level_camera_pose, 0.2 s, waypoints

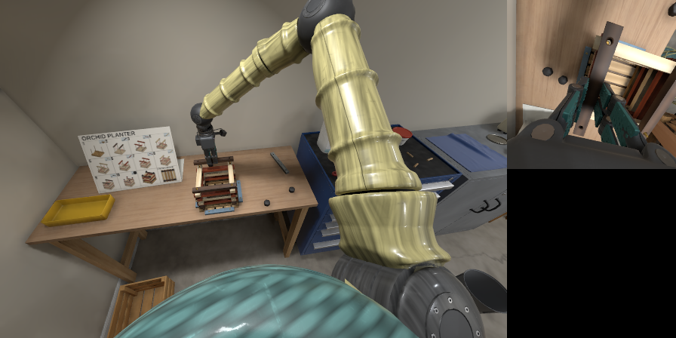R -198 594 643, 0 100 0, 15 0 -99, 21. Base. Head -27 46. Camera 782, 0 72 69, 100 0 0
R450649411500600500515500401021 B500500500 E500500

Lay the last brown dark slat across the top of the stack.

R450650411500600500515500401000
